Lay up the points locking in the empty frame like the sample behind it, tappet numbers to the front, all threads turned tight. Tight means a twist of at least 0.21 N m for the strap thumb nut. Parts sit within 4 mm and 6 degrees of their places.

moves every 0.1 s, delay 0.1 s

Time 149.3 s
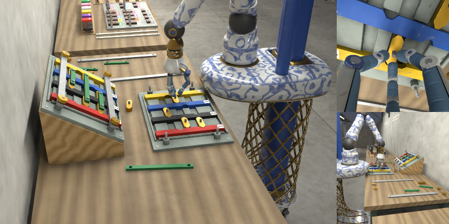C530 R504683602502600502400502502015t500484647i513508647m487507646e552555597

R482488521500492501500i502501500
R471488533500488501500
R461492541500485501500
R456497544500483502500e466506514
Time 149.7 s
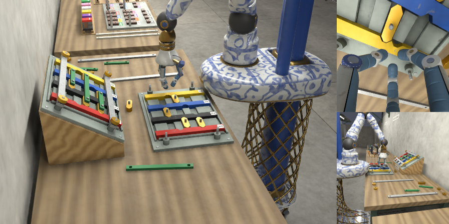C530 R495679612501600502401501488020t500482647i515509647m484509647e548553601

R455499543500482502500e464509514
R454500542500482502500e463511516
R452500541500482502500
R450500539500482503500
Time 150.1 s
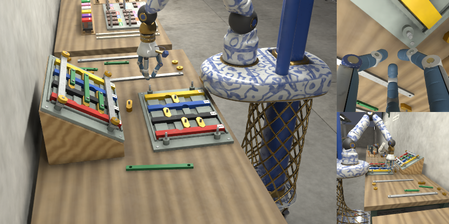C530 R473678633499600502409499459020t500482647i515509647m484509647e528559610

R450500537501482503500
R449500535501482503500
R447500533501482503500
R446500532501482503500
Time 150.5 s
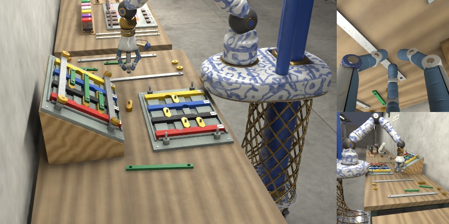C530 R454678647496600502421498439020t500482647i515509647m484509647e516565617

R445499529501482503500e468530522
R444499528501482503500e469534523
R442500526501482503500
R442500524501482503500
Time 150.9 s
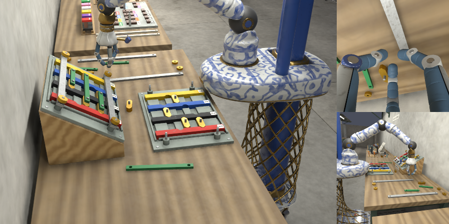C530 R430678661494600502440498420020t500482647i515509647m484509647e502578628

R445504521501484503500
R452508517501486503500
R467508510500490503500
R483507504500495502500
